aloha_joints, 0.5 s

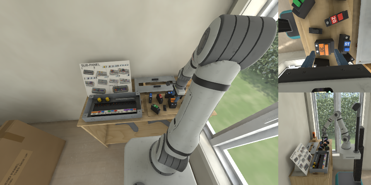R joints 25 16 126 0 39 68, 425 -172 120, 0 0 -100, 100 -6 0, 60. Torso joints 545. Base. Head -5 49. Camera 1 143 694, 65 -6 -76, -9 -100 0
[0.442, 0.276, 2.197, 0.002, 0.673, 1.184, 0.54, 0.545, 0.000, 0.000, 0.000, -0.086, 0.856]

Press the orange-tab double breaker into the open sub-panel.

[0.445, 0.301, 2.202, -0.003, 0.643, 1.188, 0.50, 0.545, 0.000, 0.000, 0.000, -0.085, 0.856]
